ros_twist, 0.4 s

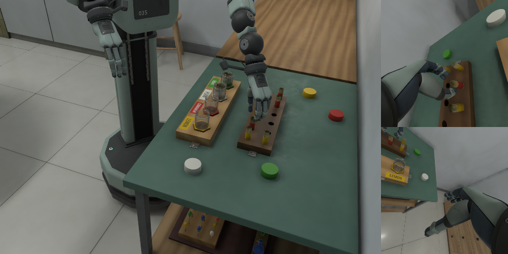R 492 -265 231, 0 0 -100, 100 0 0, 81, tips 13 -10 103, 18 89 104, 3 90 105, -11 90 102. L 690 81 84, 0 0 -100, -98 17 0, 33, tips 13 -17 105, 20 -62 106, 5 -62 106, -9 -34 55. Base. Camera 1320 -500 667, -69 39 -61, 48 88 3

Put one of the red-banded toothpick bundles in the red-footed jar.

right_twist: {linear: {x: 0.001, y: -0.001, z: -0.001}, angular: {x: 0.00, y: 0.00, z: 0.00}}
right_gripper: {position: 0.081}
right_thumb: {thumb_x: 0.000, thumb_y: 0.000, thumb_z: 0.000}
right_index: {index_x: 0.000, index_y: 0.000, index_z: 0.000}
right_middle: {middle_x: 0.000, middle_y: 0.000, middle_z: 0.000}
right_ring: {ring_x: 0.000, ring_y: 0.000, ring_z: 0.000}
left_twist: {linear: {x: 0.000, y: 0.001, z: -0.030}, angular: {x: 0.01, y: 0.01, z: 0.00}}
left_gripper: {position: 0.017}
left_thumb: {thumb_x: 0.000, thumb_y: -0.016, thumb_z: 0.000}
left_index: {index_x: 0.000, index_y: 0.021, index_z: 0.000}
left_middle: {middle_x: 0.000, middle_y: 0.021, middle_z: 0.000}
left_ring: {ring_x: 0.000, ring_y: 0.000, ring_z: 0.000}
cmd_vel: {linear: {x: 0.000, y: 0.000}, angular: {z: 0.000}}
